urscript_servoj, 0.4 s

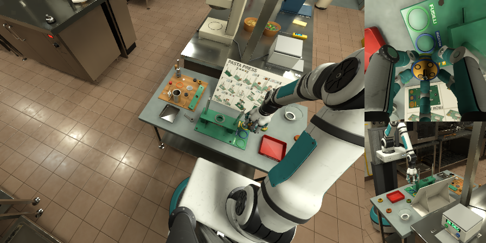R joints 0 29 120 0 32 -19, 509 2 143, -1 0 -100, 94 33 -1, 42, tips 0 -30 146, 28 -9 147, 17 24 146, -17 23 146, -28 -9 146. Torso joints 722. Base. Camera 2 213 890, 43 19 -88, 41 -91 0
servoj([-0.0039, 0.5050, 2.0869, -0.0013, 0.5560, -0.3325])
rq_move(186)
set_thumb([0.000, -0.030, 0.146])
set_index([0.028, -0.009, 0.147])
set_middle([0.017, 0.024, 0.146])
set_ring([-0.017, 0.023, 0.146])
set_little([-0.028, -0.009, 0.146])
set_torso([0.722])
set_base([0.000, 0.000, 0.0000])

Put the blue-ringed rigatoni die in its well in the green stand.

servoj([-0.0047, 0.6661, 2.0579, -0.0041, 0.4188, -0.3294])
rq_move(210)
set_thumb([0.000, -0.021, 0.143])
set_index([0.015, -0.005, 0.141])
set_middle([0.011, 0.014, 0.141])
set_ring([-0.010, 0.013, 0.141])
set_little([-0.016, -0.007, 0.141])
set_base([0.000, 0.000, 0.0007])
